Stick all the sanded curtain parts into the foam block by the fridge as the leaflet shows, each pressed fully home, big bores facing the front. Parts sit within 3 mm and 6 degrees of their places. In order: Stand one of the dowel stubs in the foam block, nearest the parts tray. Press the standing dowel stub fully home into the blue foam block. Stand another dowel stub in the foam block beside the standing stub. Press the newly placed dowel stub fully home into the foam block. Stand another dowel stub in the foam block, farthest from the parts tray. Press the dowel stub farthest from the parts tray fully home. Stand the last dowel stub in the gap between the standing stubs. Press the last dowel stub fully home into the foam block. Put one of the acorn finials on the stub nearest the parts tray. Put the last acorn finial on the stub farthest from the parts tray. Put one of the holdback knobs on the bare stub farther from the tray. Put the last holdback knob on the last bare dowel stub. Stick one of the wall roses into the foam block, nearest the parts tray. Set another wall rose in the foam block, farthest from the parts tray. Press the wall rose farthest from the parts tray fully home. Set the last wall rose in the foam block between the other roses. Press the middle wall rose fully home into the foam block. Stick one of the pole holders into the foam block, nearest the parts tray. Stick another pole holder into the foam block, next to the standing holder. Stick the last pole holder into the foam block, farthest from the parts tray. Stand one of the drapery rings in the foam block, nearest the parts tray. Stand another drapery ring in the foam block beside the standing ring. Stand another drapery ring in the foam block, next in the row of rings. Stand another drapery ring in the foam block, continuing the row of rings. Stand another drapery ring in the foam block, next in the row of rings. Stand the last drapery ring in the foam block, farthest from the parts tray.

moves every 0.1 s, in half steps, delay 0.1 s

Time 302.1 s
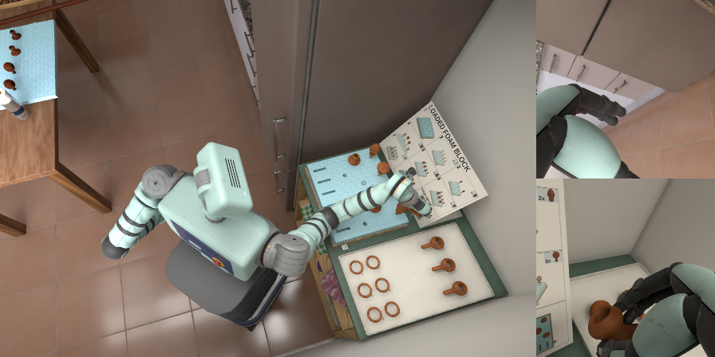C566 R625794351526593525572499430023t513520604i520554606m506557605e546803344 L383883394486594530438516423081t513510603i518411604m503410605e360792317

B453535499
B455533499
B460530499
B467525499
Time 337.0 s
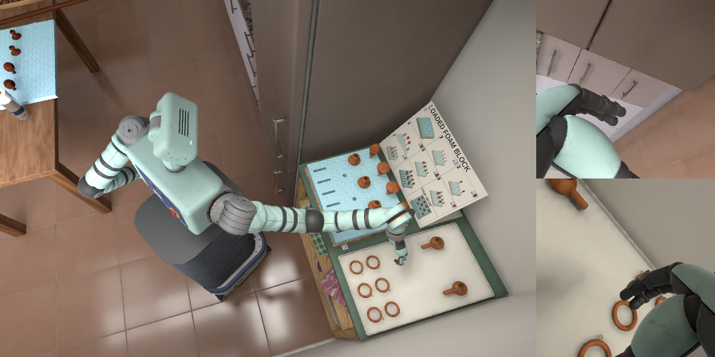C566 R607815319496599514533514407068t513499604i520579605m505579605e532797341 L366883447492594532426516435081t513510603i518411604m503410605e326792375

R498498502
hold
hold
hold
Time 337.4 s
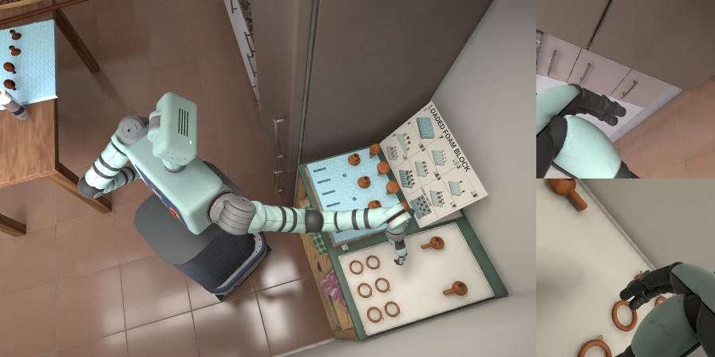C566 R607815319496599514533514407068t513499604i520579605m505579605e532797341 L366883447492594532426516435081t513510603i518411604m503410605e326792375

hold
B500498501
B499491503
R498498500 B497480505
B496469508
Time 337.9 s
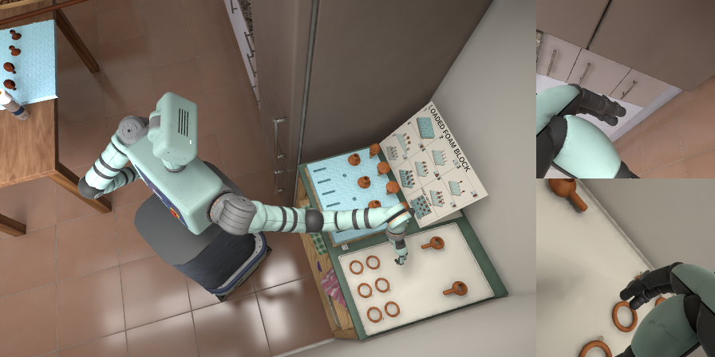C566 R608814320497599513533513407068t513499604i520579605m505579605e533797340 L366883446492594532426516434081t513510603i518411604m503410605e327792373

B495460511
B494453513
B494445516
B494440517
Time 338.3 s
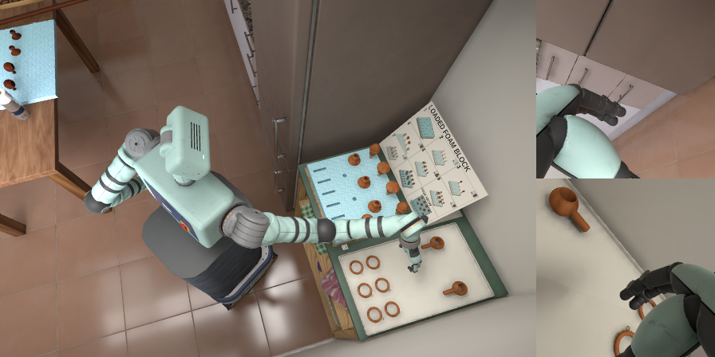C566 R620815312496599513536514408068t513499604i520579605m505579605e545797330 L374883430490594532428516432081t513510603i518411604m503410605e338792357

B493437518
B492435518
B493435518
B493437518
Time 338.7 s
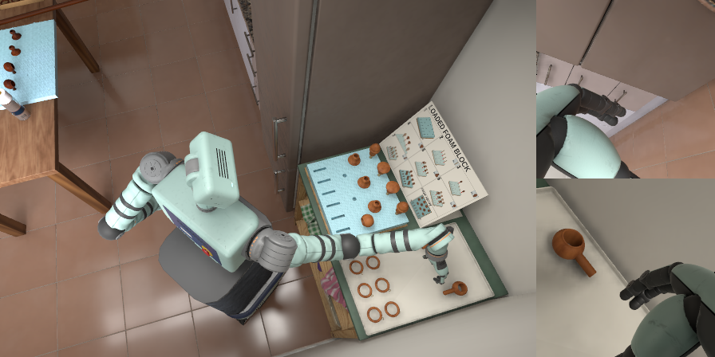C566 R641815301495599513541514410068t513499604i520579605m505579605e564797316 L389883407489594531432516428081t513510603i518411604m503410605e357792331

B493441517
B494446515
B495452513
B495460511
